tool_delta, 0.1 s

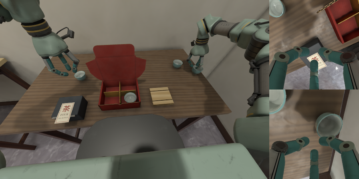R 419 406 516, 23 97 -11, 86 -26 -44, 24, tips 0 -20 147, 17 10 146, -17 10 147. L -286 270 311, 0 100 0, 100 0 9, 23, tips 0 20 147, 17 -10 146, -17 -10 146. Base. Camera 491, 0 80 60, 100 0 0

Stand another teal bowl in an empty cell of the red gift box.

R509506502499501493501t500501500i500500500m500500500 L500500500500500500501i500500500m500499500 B500500500
